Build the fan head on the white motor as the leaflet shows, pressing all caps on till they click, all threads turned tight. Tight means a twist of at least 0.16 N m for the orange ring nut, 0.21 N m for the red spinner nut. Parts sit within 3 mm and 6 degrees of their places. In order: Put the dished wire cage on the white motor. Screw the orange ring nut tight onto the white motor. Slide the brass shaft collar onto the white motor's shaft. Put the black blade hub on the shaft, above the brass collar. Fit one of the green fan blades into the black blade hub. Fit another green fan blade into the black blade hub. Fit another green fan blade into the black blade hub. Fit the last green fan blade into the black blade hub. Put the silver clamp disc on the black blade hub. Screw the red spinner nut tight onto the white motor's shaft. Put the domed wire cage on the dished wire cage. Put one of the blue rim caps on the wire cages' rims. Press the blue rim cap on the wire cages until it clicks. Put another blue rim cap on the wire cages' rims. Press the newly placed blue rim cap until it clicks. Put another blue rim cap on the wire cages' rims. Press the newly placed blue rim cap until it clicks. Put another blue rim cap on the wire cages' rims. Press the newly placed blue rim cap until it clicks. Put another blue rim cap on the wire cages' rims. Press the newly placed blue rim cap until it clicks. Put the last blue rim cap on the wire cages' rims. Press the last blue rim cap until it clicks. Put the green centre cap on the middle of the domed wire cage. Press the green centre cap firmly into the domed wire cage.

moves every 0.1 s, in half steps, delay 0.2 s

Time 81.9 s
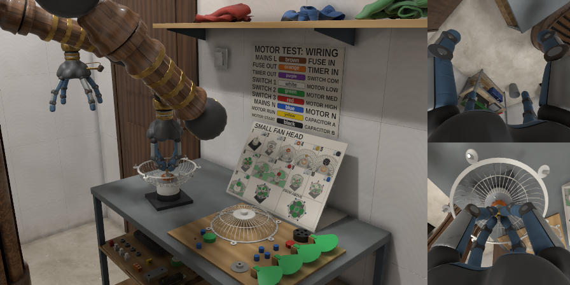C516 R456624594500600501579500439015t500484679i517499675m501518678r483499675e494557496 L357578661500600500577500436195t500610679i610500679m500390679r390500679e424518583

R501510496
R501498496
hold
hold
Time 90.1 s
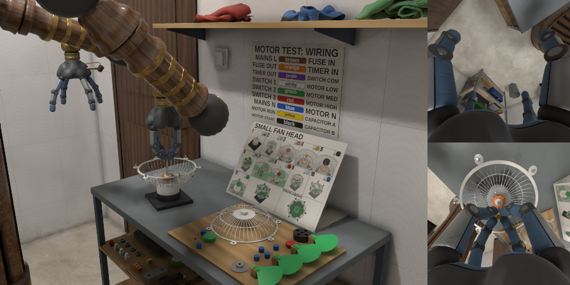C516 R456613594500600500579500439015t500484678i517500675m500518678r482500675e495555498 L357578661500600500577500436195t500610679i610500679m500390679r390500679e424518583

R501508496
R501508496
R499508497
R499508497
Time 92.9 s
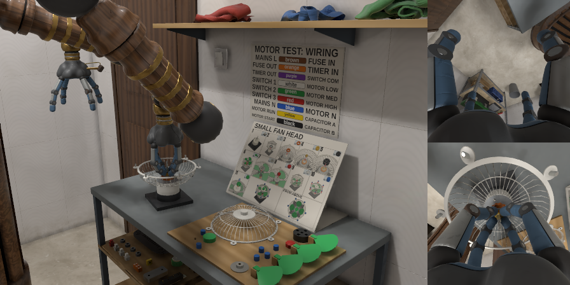C516 R456628594500600500579500439015t500484678i517500675m500518678r483499675e491559496 L357578661500600500577500436195t500610679i610500679m500390679r390500679e424518583

Rt500504498i497500498m500496498r502500499
R502498497t500501500i499500500m500499500r501500500
R502492497t500499500i501500500m500501500r499500500
R499484497t500498500i502500500m500502500r498500500e509490508
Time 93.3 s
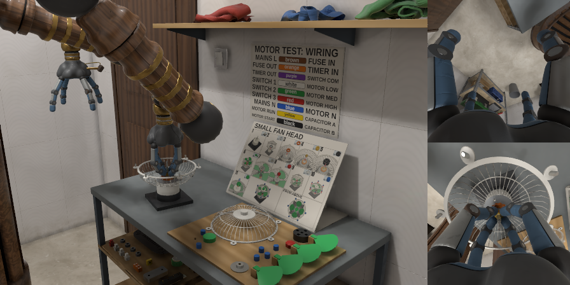C516 R456629594500600500579500439015t500484678i517500675m500518678r483499675e491559496 L357578661500600500577500436195t500610679i610500679m500390679r390500679e424518583

R499464497t500498500i503500500m500502500r497500500
R502444497t500497500i503500500m500503500r497500500
R504432493t500489500i511500502m500509500r489500502
R512428489500498500500t500484500i517500503m500515500r482500503e522476507
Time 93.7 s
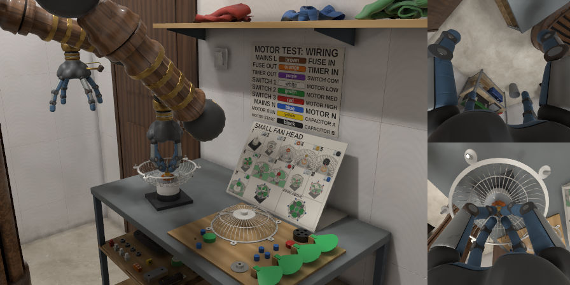C516 R456623594500600501579500439020t500481679i520500675m500520679r480499675e493558496 L357578661500600500577500436195t500610679i610500679m500390679r390500679e424518583

R527438477498496499500t500480500i522500503m500519500r477500503e531478494
R546456463497494501500t500485500i517500502m500516501e534486477
R568476449499490502500i509500501e538496453
R584488438499488502500i502500500r498501500e542500437
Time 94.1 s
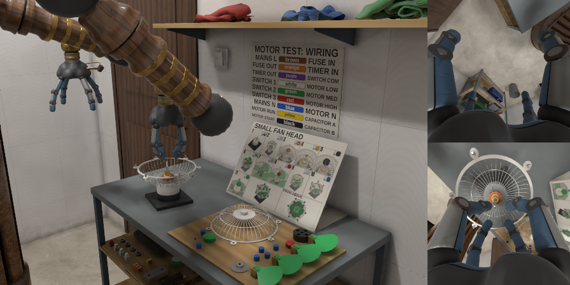C516 R460609591501600501581500441054t500463679i538500678m500536678r461499678e497554495 L357578661500600500577500436195t500610679i610500679m500390679r390500679e424518583

R593496430498488499500r501501500e543502428
R597504427498488499500e541502424
R597512427497486501500e536502421
R597522427497486501500e532500420
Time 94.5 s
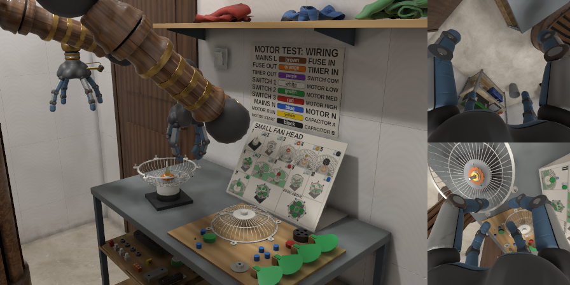C516 R479607578501600501586500448066t500457679i543500679m500543679r456500678e507555481 L357578661500600500577500436195t500610679i610500679m500390679r390500679e424518583

R597532427498488499500e526498421
R598540428498488499500e521498422
R598544428498486499500e516498426
R598546428500486500500e513496430
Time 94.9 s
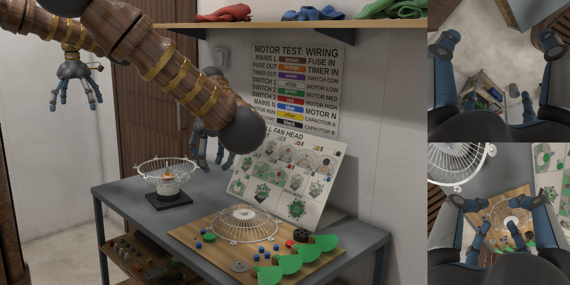C516 R501613563500600501590500457066t500457679i543500679m500543679r457500678e514556462 L357578661500600500577500436195t500610679i610500679m500390679r390500679e424518583

R597546427500488500500e513492434
R597546427498488499500e511490440
R595546429498486499500e511490447
R595548429500486500500e509488453
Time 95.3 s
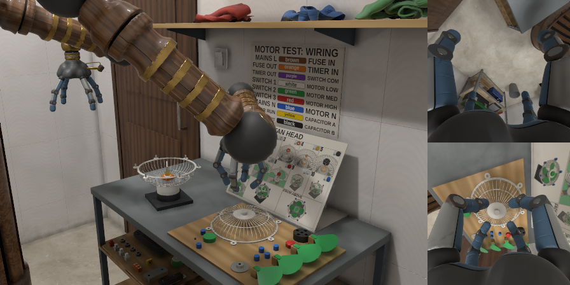C516 R523624548500600500594500467066t500457679i543500679m500543679r457500678e517555445 L357577661500600500577500436195t500610679i610500679m500390679r390500679e424518583

R595546429500488500500e509486458
R595544429500488500500e508486467
R592544431501488498500e508488474
R584540436501488498500e508488481
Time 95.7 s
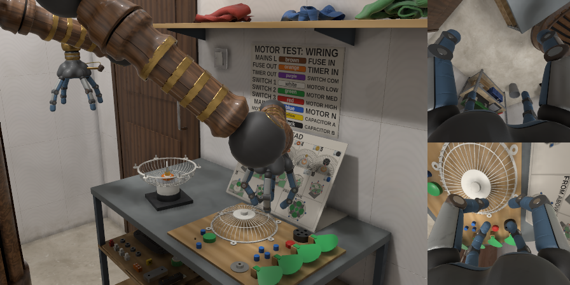C516 R545634533500600500597500477066t500457679i543500679m500543679r457500678e519553433 L357577661500600500577500436195t500610679i610500679m500390679r390500679e424518583

R568532449499490497500
R550522461499492497500
R527512477
R512504489
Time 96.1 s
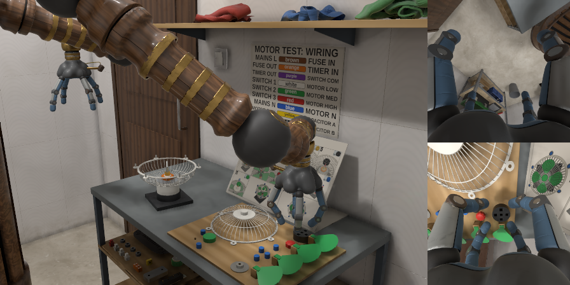C516 R562643521500600500599500485066t500457679i543500679m500543679r457500678e520551427 L357577661500600500577500436195t500610679i610500679m500390679r390500679e424518583

R503500495500500500500
hold
hold
hold
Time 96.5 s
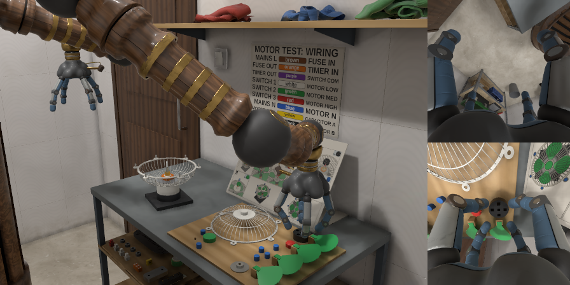C516 R565645518499600500599501487066t500457679i543500679m500543679r457500678e520550427 L357577661500600500577500436195t500610679i610500679m500390679r390500679e424518583

hold
R496498499
R493496503
hold
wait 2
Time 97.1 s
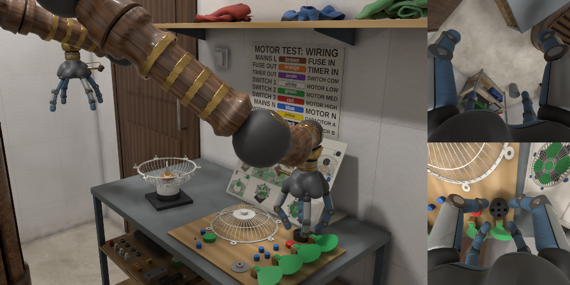C516 R565645519500600500599500487066t500457679i543500679m500543679r457500678e520550427 L357577661500600500577500436195t500610679i610500679m500390679r390500679e424518583

R497502501
R497506501
R497512501
R497518501
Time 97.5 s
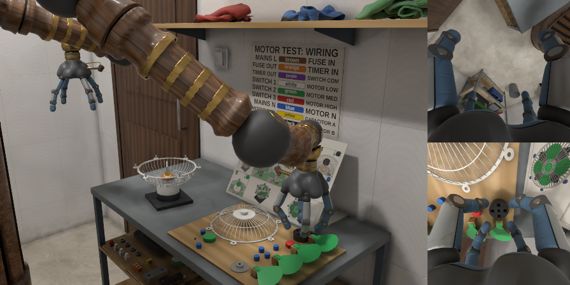C516 R565645519500600500599500487066t500457679i543500679m500543679r457500678e520551427 L357577661500600500577500436195t500610679i610500679m500390679r390500679e424518583

R496520499
R496518499e501500513
R497512501
R498506499
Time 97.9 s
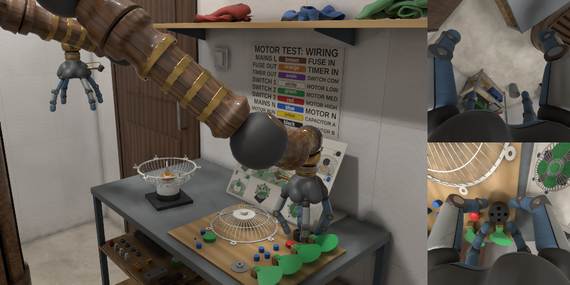C516 R565649519499600500599501487066t500457679i543500679m500543679r457500678e519552428 L357577661500600500577500436195t500610679i610500679m500390679r390500679e424518583

R498502499
hold
hold
Rt500502500i498500500m500496499r502500500
